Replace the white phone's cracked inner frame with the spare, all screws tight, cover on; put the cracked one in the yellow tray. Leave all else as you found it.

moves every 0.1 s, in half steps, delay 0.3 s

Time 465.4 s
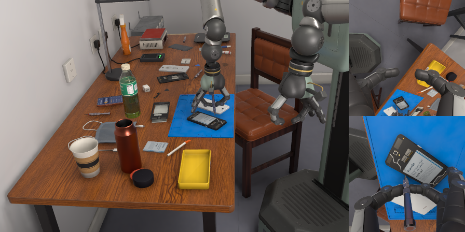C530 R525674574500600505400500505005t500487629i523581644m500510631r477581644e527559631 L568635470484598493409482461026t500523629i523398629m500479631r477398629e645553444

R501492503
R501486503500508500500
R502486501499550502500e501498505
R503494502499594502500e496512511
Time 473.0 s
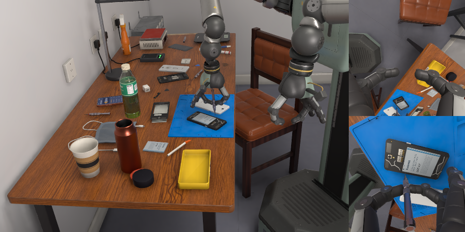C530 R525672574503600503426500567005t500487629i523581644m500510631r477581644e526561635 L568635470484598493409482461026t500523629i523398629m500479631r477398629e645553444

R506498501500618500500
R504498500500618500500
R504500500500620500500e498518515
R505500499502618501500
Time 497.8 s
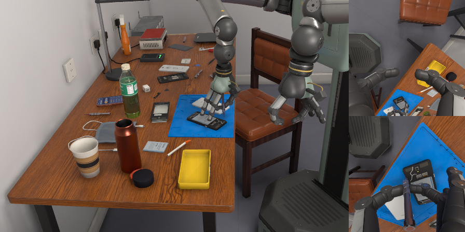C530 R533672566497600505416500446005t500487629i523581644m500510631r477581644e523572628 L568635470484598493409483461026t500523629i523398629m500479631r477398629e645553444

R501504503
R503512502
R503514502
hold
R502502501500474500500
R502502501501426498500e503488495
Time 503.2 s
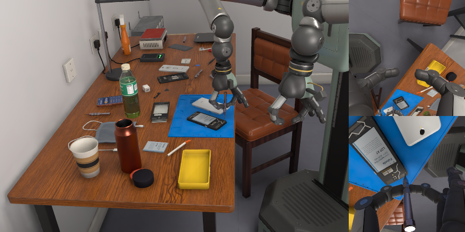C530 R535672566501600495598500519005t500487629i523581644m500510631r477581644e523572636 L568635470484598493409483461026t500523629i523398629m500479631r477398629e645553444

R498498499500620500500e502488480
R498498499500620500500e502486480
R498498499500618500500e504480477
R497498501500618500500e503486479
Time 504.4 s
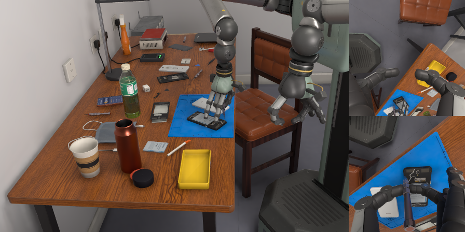C530 R533672565497600504422500437005t500487629i523581644m500510631r477581644e523571628 L568635470484598493409483461026t500523629i523398629m500479631r477398629e645553444

hold
R502506501
R503514502
R502512504
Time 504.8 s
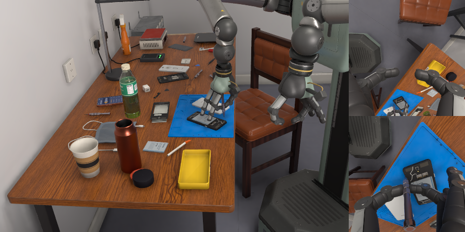C530 R533672565497600504416500446005t500487629i523581644m500510631r477581644e523572628 L568635470484598493409482461026t500523629i523398629m500479631r477398629e645553444

R501502503500492500500
R502502501500450500500e502494492
R503502499500406500500
R503502499500386500500e504482498
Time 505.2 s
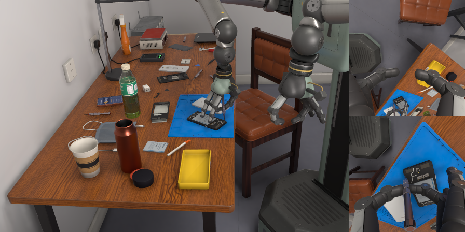C530 R533674565497600504420500440005t500487629i523581644m500510631r477581644e523573628 L568635470484598493409482461026t500523629i523398629m500479631r477398629e645553444

R504502500500380500500
R506502501500378500500
R506502501498380499500e504486509
R505502503498380499500
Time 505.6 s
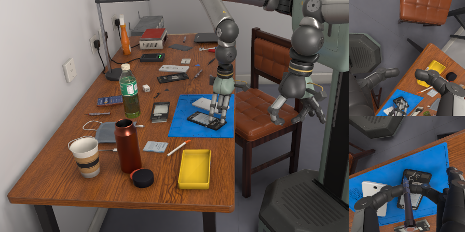C530 R534674565494600501491500400005t500487629i523581644m500510631r477581644e524569628 L568635470484598493409482461026t500523629i523398629m500479631r477398629e645553444

R505502503498380499500
R504502505500380500500e505486508
R504502505500380500500
R504502505498380499500e505484508
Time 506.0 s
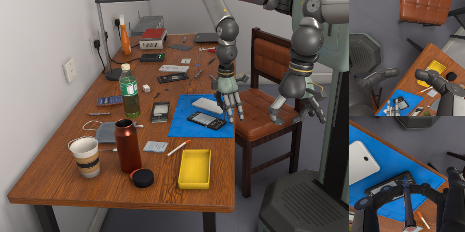C530 R535674565496600496572500431005t500487629i523581644m500510631r477581644e524566630 L568635470484598493409482461026t500523629i523398629m500479631r477398629e645553444

R503502507498380499500
R503502507500380500500
R501502505500378500500e506484490
R501502505498380499500
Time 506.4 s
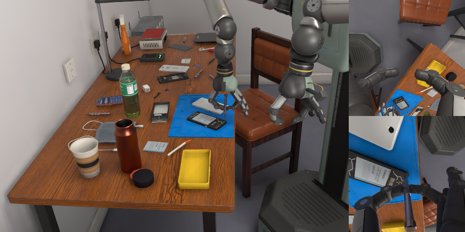C530 R535674565500600494600500501005t500487629i523581644m500510631r477581644e526562632 L568635470484598493409482461026t500523629i523398629m500479631r477398629e645553444

R499502506499380497500
R499502506501380498500e500498484
R500502504500382500500e492516493
R498502503498380499500
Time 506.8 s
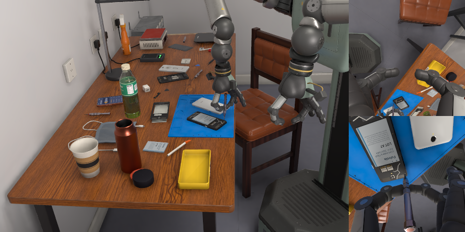C530 R535674566504600497561500579005t500487629i523581644m500510631r477581644e527559630 L568635470484598493409482461026t500523629i523398629m500479631r477398629e645553444

R495502504498378499500e497512489
R499502502498380499500
R499502502500380500500
R497502501500380500500e501502479
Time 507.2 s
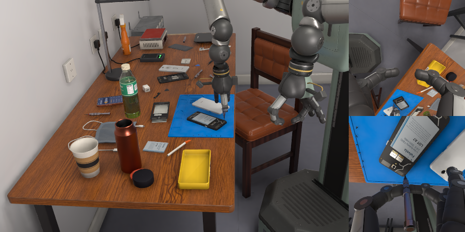C530 R534674567505600501478500597005t500487629i523581644m500510631r477581644e526560628 L568635470484598493409483461026t500523629i523398629m500479631r477398629e645553444

R498502499500380500500
R498502499498380499500
R500502500500388500500
R502502501500428500500
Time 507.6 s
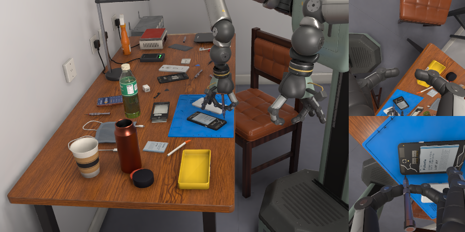C530 R534674566502600505410500543005t500487629i523581644m500510631r477581644e527559624 L568635470484598493409483461026t500523629i523398629m500479631r477398629e645553444

hold
R501502503
hold
hold
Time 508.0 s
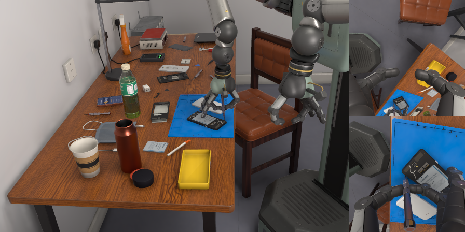C530 R533674566499600506400500492005t500487629i523581644m500510631r477581644e529556621 L568635470484598493409482461026t500523629i523398629m500479631r477398629e645553444

R501500503
R501494503
R501486503500508500500
R501488503500548500500
R502494504500594500500
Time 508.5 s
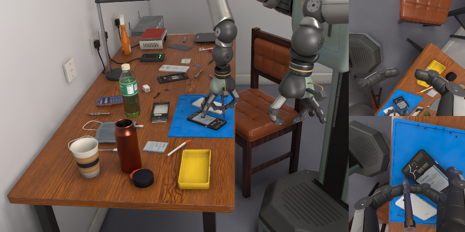C530 R533673566500600506400500492005t500487629i523581644m500510631r477581644e529556621 L568635470484598493409483461026t500523629i523398629m500479631r477398629e645553444

R504498505500614500500
R504498505502616501500e488524521
R504498505502620501500
R505500503500618500500
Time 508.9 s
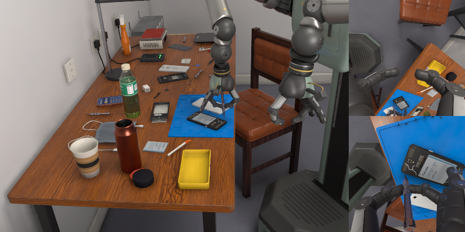C530 R534672567503600505418500557005t500487629i523581644m500510631r477581644e527559625 L568635470484598493409482461026t500523629i523398629m500479631r477398629e645553444

R506500501500618500500e492524525
R505498503502620501500
R506498501502618501500
R505500499499618502500e495524516
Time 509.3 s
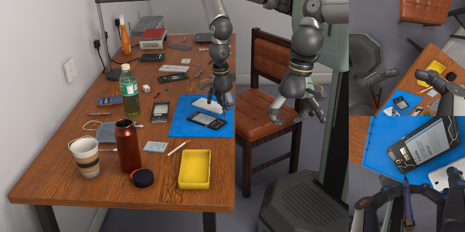C530 R535672567506600500494500600005t500487629i523581644m500510631r477581644e525565631 L568635470484598493409483461026t500523629i523398629m500479631r477398629e645553444

R505500499500620500500
R504498498500618500500
R504498498502618501500e496516502
R502500497502618501500
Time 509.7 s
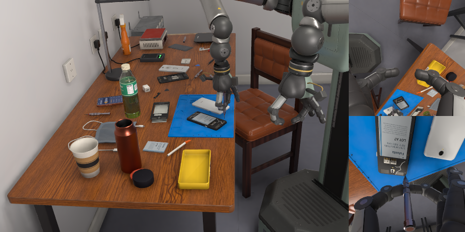C530 R535672566504600496565500576005t500487629i523581644m500510631r477581644e524569636 L568635470484598493409483461026t500523629i523398629m500479631r477398629e645553444

R502500497500620500500
R499498497500620500500e498512492
R498498499502620501500
R498498499502618501500e501490479
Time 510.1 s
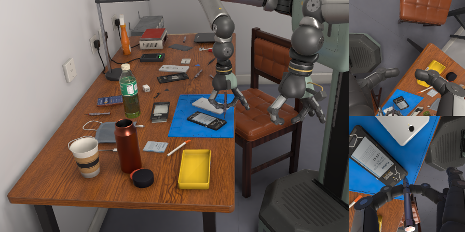C530 R535672565499600494599500486005t500487629i523581644m500510631r477581644e523574636 L568635470484598493409482461026t500523629i523398629m500479631r477398629e645553444

R498500499500618500500e502484480
R498498499499618502500e504482477
R497498501500620500500e503486479
R496498502500620500500
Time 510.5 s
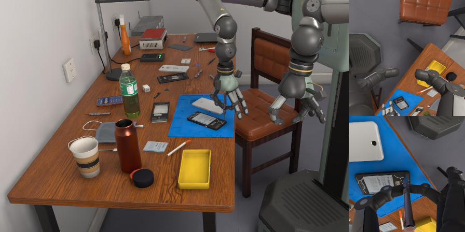C530 R535672565496600497561500420005t500487629i523581644m500510631r477581644e523572633 L568635470484598493409482461026t500523629i523398629m500479631r477398629e645553444

R495500504502618501500e502488480
R497500505502618501500e503484483
R498496503499618502500
R500498504499612502500
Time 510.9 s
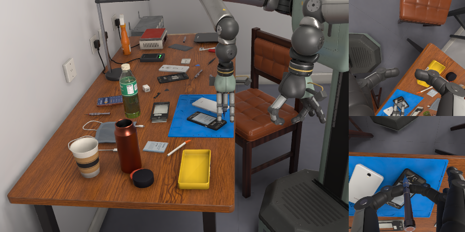C530 R534672565495600502476500403005t500487629i523581644m500510631r477581644e523570629 L568635470484598493409482461026t500523629i523398629m500479631r477398629e645553444

R500498504500570500500
hold
R501498503
R502500504500500500500
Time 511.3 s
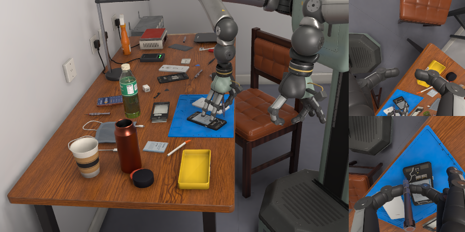C530 R533672565497600505416500446005t500487629i523581644m500510631r477581644e523572628 L568635470484598493409483461026t500523629i523398629m500479631r477398629e645553444

hold
R502500501
R502508501
R502514501
R501510503
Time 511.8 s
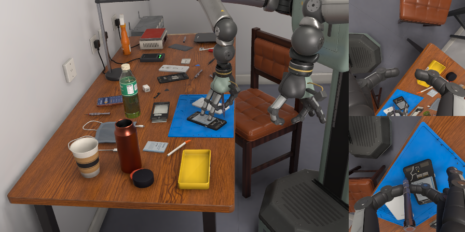C530 R533672566497600505416500446005t500487629i523581644m500510631r477581644e523572628 L568635470484598493409482461026t500523629i523398629m500479631r477398629e645553444

R501502503500492500500e502496492
R502502501500450500500e503490490
R503502499500406500500
R504502500499386502500e504484500
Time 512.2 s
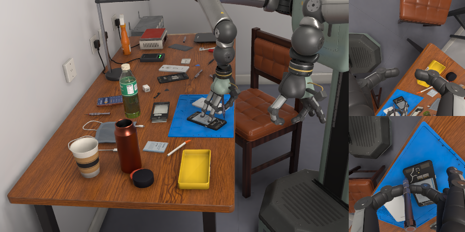C530 R533674565497600505420500440005t500487629i523581644m500510631r477581644e523572628 L568635470484598493409482461026t500523629i523398629m500479631r477398629e645553444

R506502501499380502500
R506502501498380499500e504486509
R504502500499378497500
R505502503500380500500e503486511
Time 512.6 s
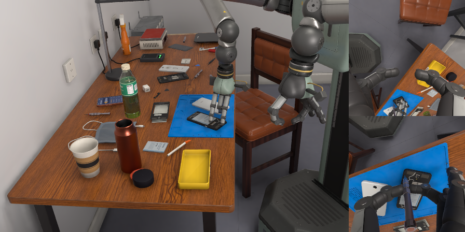C530 R534674565494600501480500402005t500487629i523581644m500510631r477581644e524569628 L568635470484598493409483461026t500523629i523398629m500479631r477398629e645553444

R505502503500380500500
R504502505498380499500e503488514
R504502505498380499500
R506502506498380499500e505488503
